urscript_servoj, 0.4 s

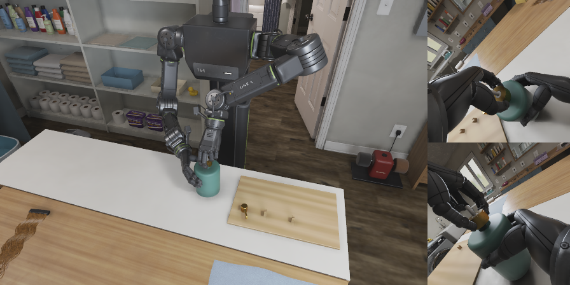R joints 10 7 -32 96 42 -25 50, 514 83 78, 11 96 -24, 99 -11 0, 81, tips 12 -8 104, 17 91 103, 3 88 106, -10 89 102, -24 82 88. L joints 110 30 -126 115 53 -59 99, 514 88 135, -1 0 -100, -100 2 1, 28, tips 13 -21 104, 20 -60 105, 5 -61 104, -8 -33 53, -18 -33 48. Torso joints 780. Base. Camera 1162 325 755, -75 -24 -62, -30 95 -1
servoj([0.1753, 0.1170, -0.5516, 1.6752, 0.7388, -0.4439, 0.8750]) # right
rq_move(0) # right
set_thumb([0.012, -0.008, 0.104]) # right
set_index([0.017, 0.091, 0.103]) # right
set_middle([0.003, 0.088, 0.106]) # right
set_ring([-0.010, 0.089, 0.102]) # right
set_little([-0.024, 0.082, 0.088]) # right
servoj([1.9174, 0.5244, -2.2024, 2.0094, 0.9305, -1.0221, 1.7307]) # left
rq_move(167) # left
set_thumb([0.013, -0.021, 0.104]) # left
set_index([0.020, -0.060, 0.105]) # left
set_middle([0.005, -0.061, 0.104]) # left
set_ring([-0.008, -0.033, 0.053]) # left
set_little([-0.018, -0.033, 0.048]) # left
set_torso([0.780])
set_base([0.000, 0.000, 0.0000])

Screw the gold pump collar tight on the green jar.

servoj([0.1771, 0.1139, -0.5518, 1.6708, 0.7367, -0.4449, 0.8750]) # right
rq_move(35) # right
set_thumb([0.013, 0.026, 0.106]) # right
set_index([0.017, 0.074, 0.107]) # right
set_middle([0.003, 0.076, 0.107]) # right
set_ring([-0.010, 0.085, 0.103]) # right
servoj([1.8945, 0.6924, -2.2152, 1.8613, 1.5668, -0.4541, 0.2030]) # left
rq_move(215) # left
set_thumb([0.013, -0.035, 0.100]) # left
set_index([0.019, -0.053, 0.103]) # left
set_middle([0.005, -0.054, 0.103]) # left
set_ring([-0.008, -0.033, 0.050]) # left
set_little([-0.017, -0.033, 0.045]) # left
